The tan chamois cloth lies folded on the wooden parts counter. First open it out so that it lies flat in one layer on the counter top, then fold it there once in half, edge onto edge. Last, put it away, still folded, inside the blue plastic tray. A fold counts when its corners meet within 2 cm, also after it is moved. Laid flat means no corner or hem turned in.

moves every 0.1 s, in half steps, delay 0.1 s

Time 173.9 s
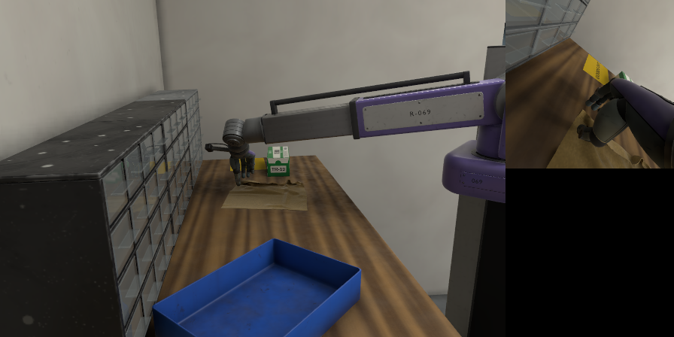C516 R486600567501599514510486599040t515520622i521575623m504575623r488575620l472577607e509550523

R502496500
R502492502
R502488502
R502484502
R502478500
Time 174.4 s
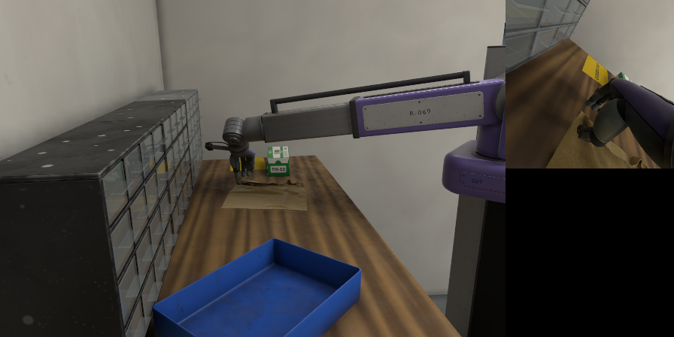C516 R486598567501599514510486599040t515520622i521575623m504575623r488575620l472577607e509549524

R500468500
R503462497
R516468485
R533476471
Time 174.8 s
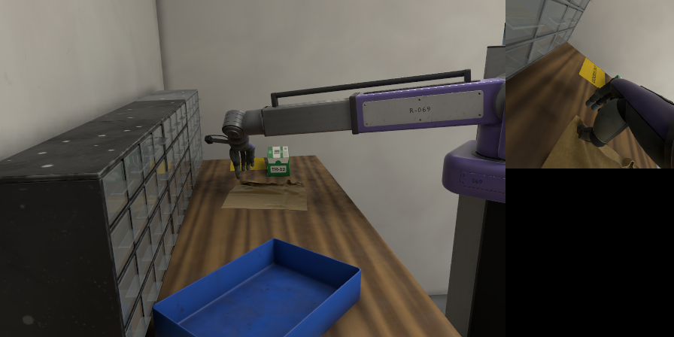C516 R486593567501599514510486599040t515520622i521575623m504575623r488575620l472577607e510545524

R546482459
R551482456
R546484461
R538488469
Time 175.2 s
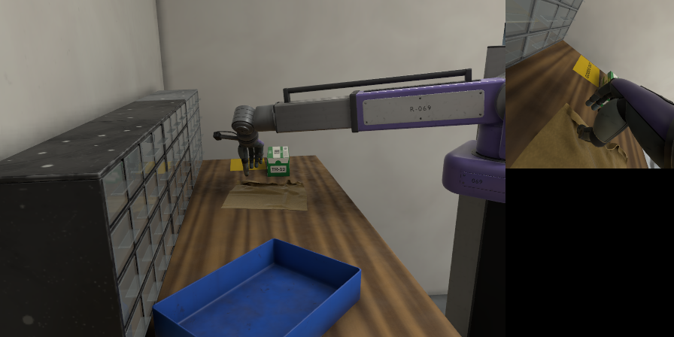C516 R494589560501599514510486599040t515520622i521575623m504575623r488575620l472577607e517541518

R522492482
R510496492
hold
hold
R488508510513504497500
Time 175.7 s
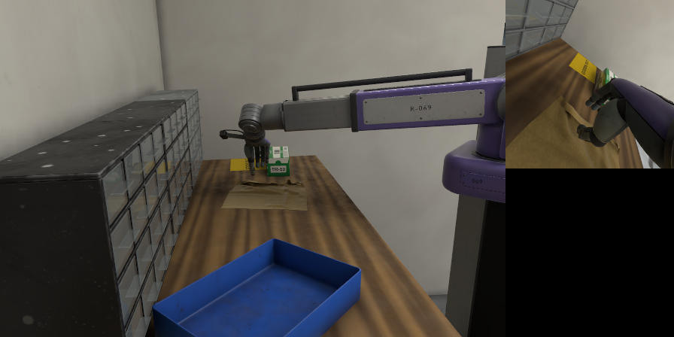C516 R498588557501599514510486599040t515520622i521575623m504575623r488575620l472577607e522540514

R477516521526506495500
R466524531536508494500
R466526533538506494500
R471536528530504496500
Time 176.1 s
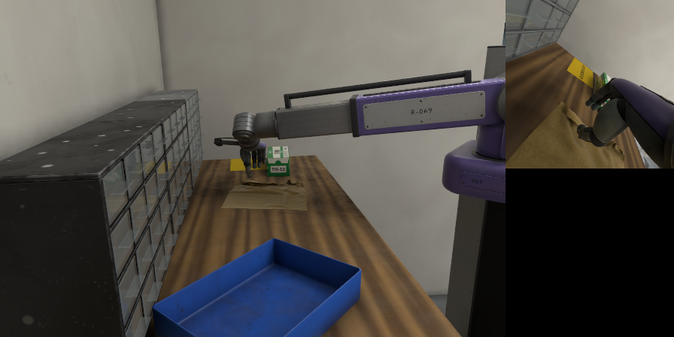C516 R495591561504596527512473595040t515520622i521575623m504575623r488575620l472577607e516546513

R481540520
R492536510
R499528504
R502514509
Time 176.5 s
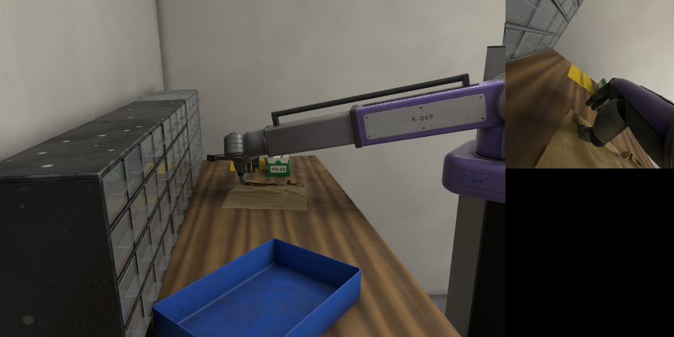C516 R490597566507592539513460591040t515520622i521575623m504575623r488575620l472577607e510558513

R504504517
R505500522
R505498524
R505498524
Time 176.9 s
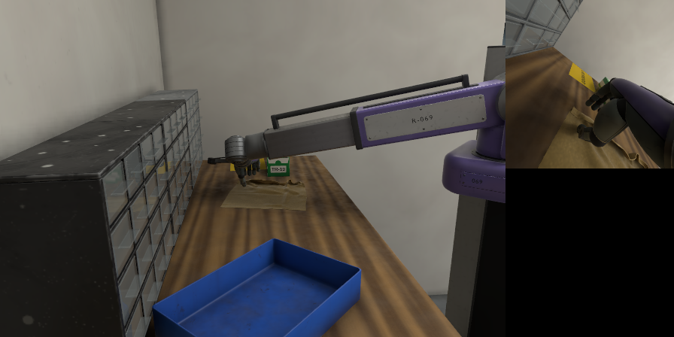C516 R491600569507592539513461591040t515520622i521575623m504575623r488575620l472577607e511559516

R505498526
R505500524
R505500524502502500500t501499500
R505498524t501499501
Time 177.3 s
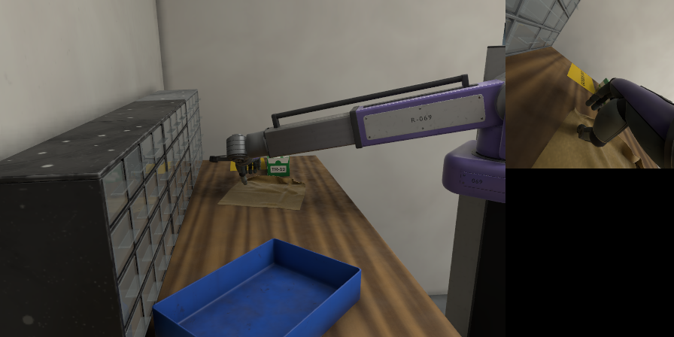C516 R491600574507592539513461591040t515520622i521575623m504575623r488575620l472577607e511559520

R505498524
R503500523
R503498521
R502494517
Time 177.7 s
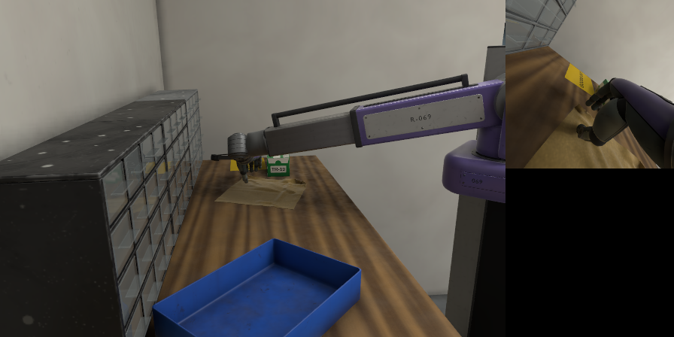C516 R492600578507592539514460591040t515520622i521575623m504575623r488575620l472577607e511559524

R504488511
R503482507
R503478505t500500499
R506468501496500501500
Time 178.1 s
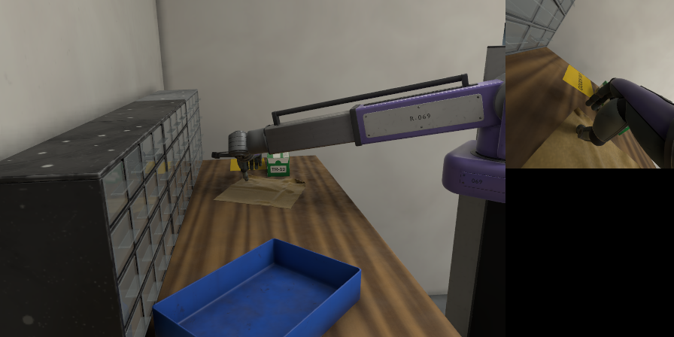C516 R493598581507592539514460591041t515520623i521575623m504575623r488575620l472577607e512558526

R512460492492500500500
R530462476487500501500
R548474459487500503500
R561486448485500503500
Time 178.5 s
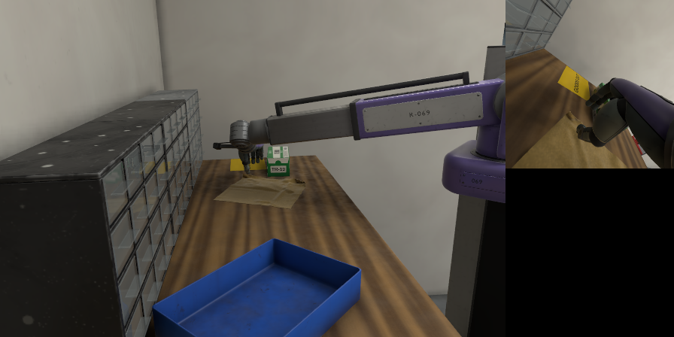C516 R495592580506594535514465592040t515520622i521575623m504575623r488575620l472577607e514551526

R566492445483500502500
R564496444483500502500
R561500448485500501500
R551500456492500500500
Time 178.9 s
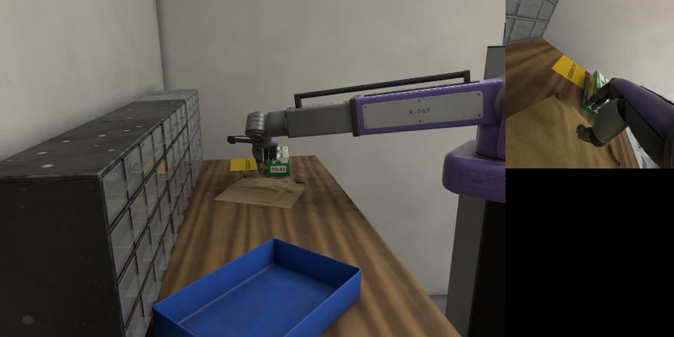C516 R507590569504597525515475596040t515520622i521575623m504575623r488575620l472577607e527545520

R541500464
R523500479
R510500490
hold
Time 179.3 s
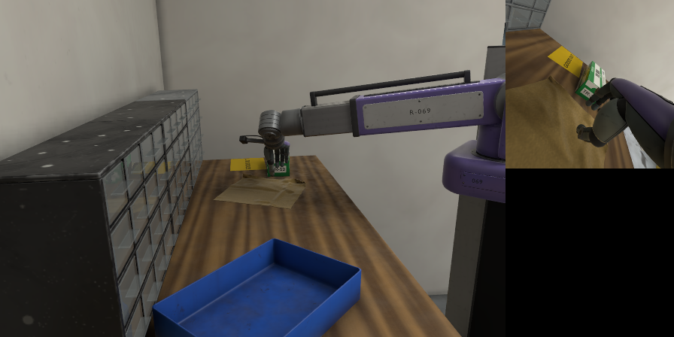C516 R515591562504598522515478596040t515520622i521575623m504575623r488575620l472577607e536544515

R500498500
hold
R509498498498508502500t500503500i500498500m500497500r500496500l500496500
R522498495497522503500t500506500i500495500m500493500r500492500l500492500
R530498492495534503500t500510500i500492500m500490500r500489500l500490500
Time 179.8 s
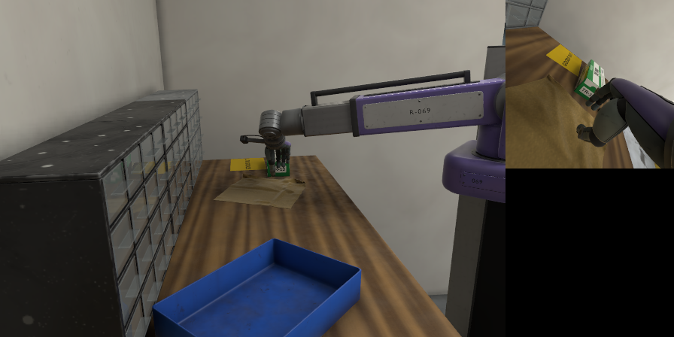C516 R516591562504598520518479596038t516521622i521574623m504574623r488574620l472575607e536544515

R534498493495540503500t499511500i500490500m500489500r500494500
R536500494493542503500t499509500i500491500m500495500r500494500l500494500
R536500494495542503500t500503500i500497500m500496500
R536502494495540503500i500498500m500499500
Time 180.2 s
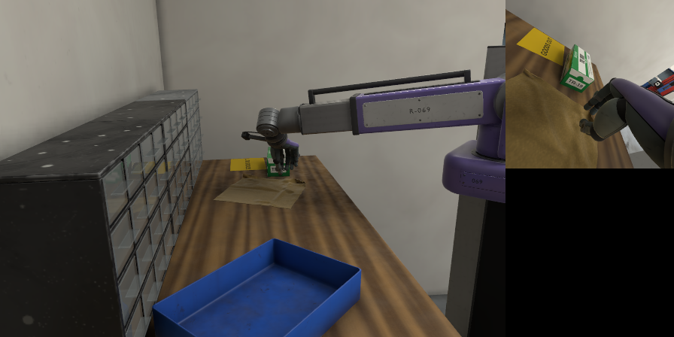C516 R523591560506599516543483589016t515532622i521563623m504564623r488564620l472566607e534543516

R536502494495540503500t501503499i500499500m500497500
R536504494493540503500t500500501m500499500
R535506491493540503500t500501500
R534508493493540503500t500505498i500496499m500498499
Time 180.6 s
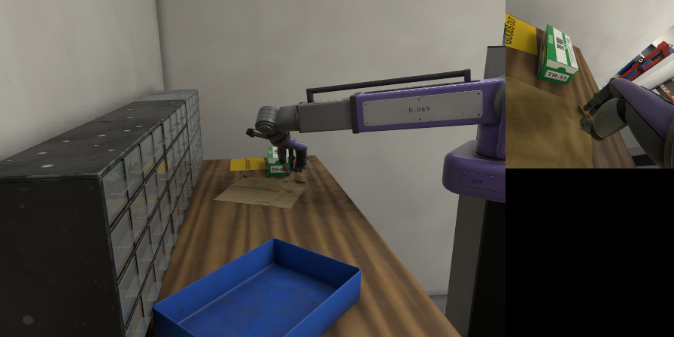C516 R529592559507599510566487574014t515533622i521562623m504561623r488562620l472564607e533542520

R534510493495540503500t500501500i500499500m499500500
R534510493495540503500
R534510493495538503500m500501500
R526506495495530503500i500501500
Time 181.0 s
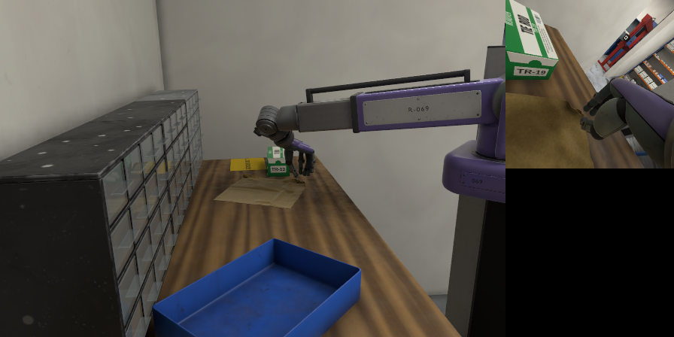C516 R536594557507600505583492555012t515534622i521561622m503561623r488562620l472564607e534543525

R515502497
R505500497
hold
R500500498500500500500
R498500500500498500500
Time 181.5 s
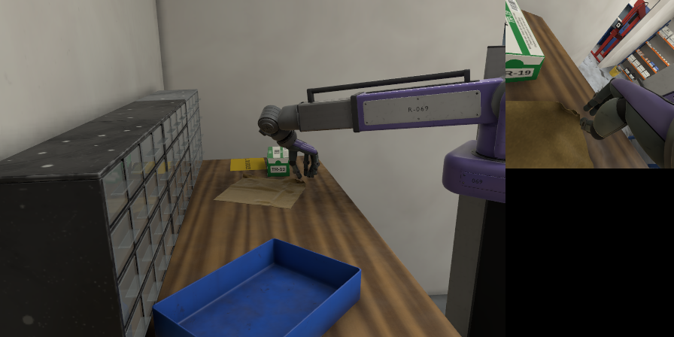C516 R539594557506600503588493546013t515534622i521561623m504562622r488562620l472564607e535543528

R493504496500486500500
R488510491500472502500
R484516488499464504500
R482518488499464504500
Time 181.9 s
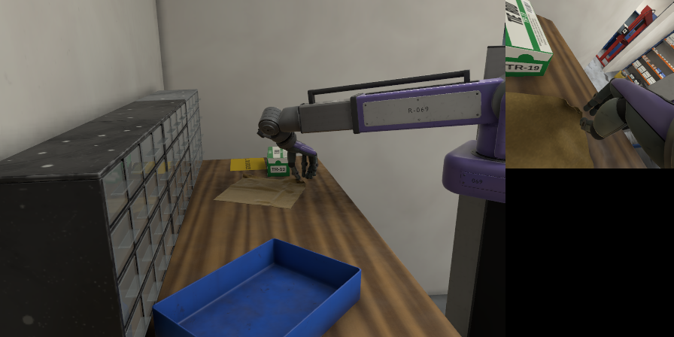C516 R537596556505600503583494556013t515534622i521561623m504562622r488562620l472564607e535544526

R482520490500476502500
R482522490
R488522491
R495520495
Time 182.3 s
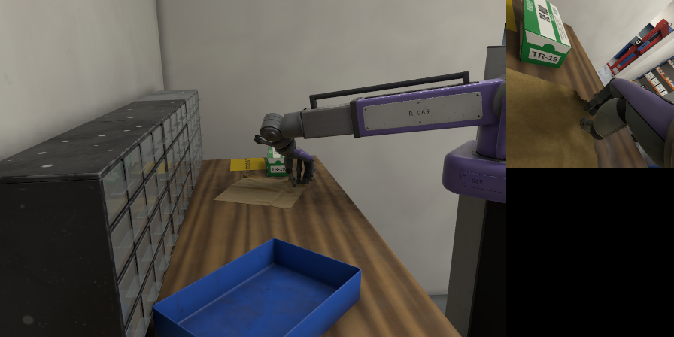C516 R533600554504600503574495567013t515534622i521561623m504562622r488562620l472564607e536547521

R500512498
hold
hold
R500498500
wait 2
R500500498
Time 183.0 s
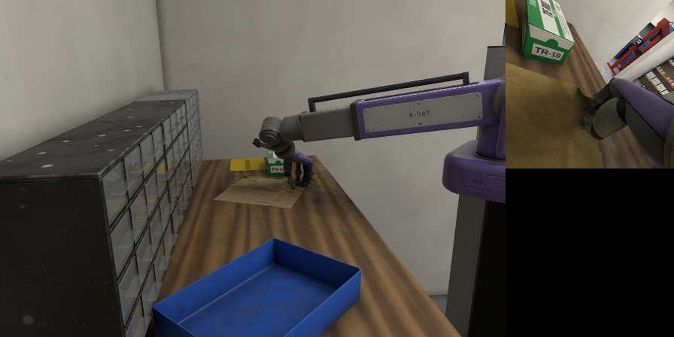C516 R533602554503600503574495567013t515534622i521561623m504562622r488562620l472564607e536549521

Rt500498500i500501500m500501500r500501500l500501500
Rt500494500i500505500m500505500r500504500l500504500
R502502500t500489500i500508500m500508500r500508500l500508500
Rt500484500i500512500m500510500r500508500l501510500
Rt500481500i500511500m500511501r500509500l501510500
Rt500478499i500511500m500511500r500510500l500510499
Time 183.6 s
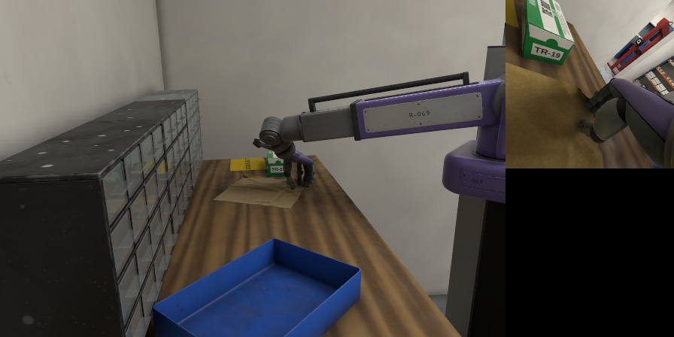C516 R533602554503600503574495567022t515530621i521567623m504567622r487568620l472569608e536549521

Rt500477499i500511500m500512500r500512500l500511498
Rt500477498i500511500m500512500r500513500l500509498
Rt500482498i500509500m500509500r500510500l500508498
Rt500488499l500505498
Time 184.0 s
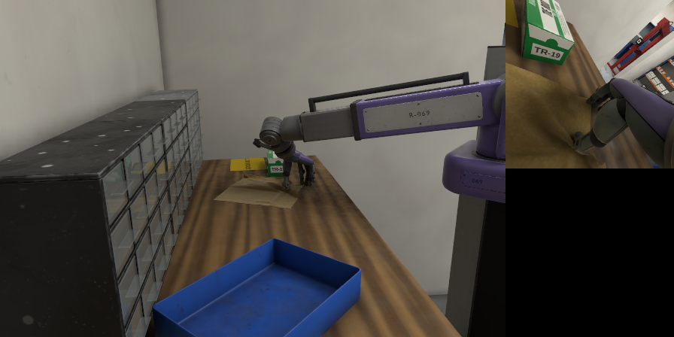C516 R533602554503600503574495567059t515507620i521581623m504581623r487580620l473582606e536549521

R500500498t500499501
Rt500507503
Rt500509503
hold
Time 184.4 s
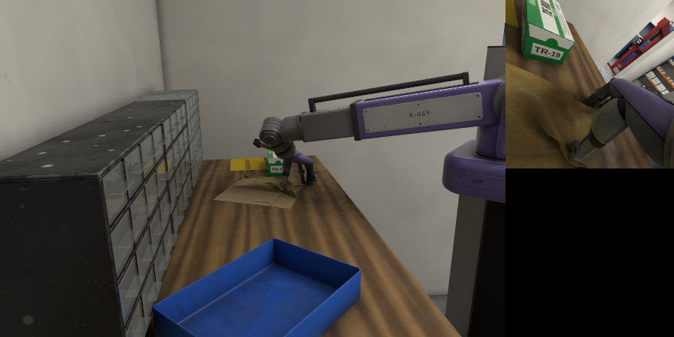C516 R533602554503600503574496567078t515495620i521588623m504588623r487588620l473589604e536549521

hold
Rt500505500
Rt500506500
Rt500503500
Rt500506500i500497500m500498500r500496500l500497501
Rt500503500i500501500m500501500r500501500l499500500
